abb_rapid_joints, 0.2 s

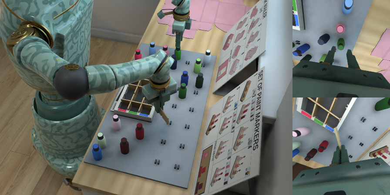R joints 123 38 -116 99 127 -87 126, 549 -202 119, 1 0 -100, 71 70 1, 3. L joints 104 45 -92 103 122 -105 90, 535 212 108, 1 -1 -100, 0 100 -1, 36. Torso joints 198. Base. Camera 718 -927 983, -19 65 -74, 96 28 -1
T_ROB_R: MoveAbsJ [122.9,38.2,-116.3,98.5,127.1,-87.0,126.3], vmax, fine, tool0;
T_ROB_R: g_MoveTo 3.0;
T_ROB_L: MoveAbsJ [104.4,45.0,-92.5,102.6,121.7,-104.5,90.4], vmax, fine, tool0;
T_ROB_L: g_MoveTo 36.1;
Set_torso [198.2];
Set_base [0.0,0.0,0.0];

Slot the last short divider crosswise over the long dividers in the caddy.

T_ROB_R: MoveAbsJ [122.6,36.6,-114.2,106.2,125.4,-87.0,121.5], vmax, fine, tool0;
T_ROB_R: g_MoveTo 0.0;
Set_base [0.1,0.0,0.0];
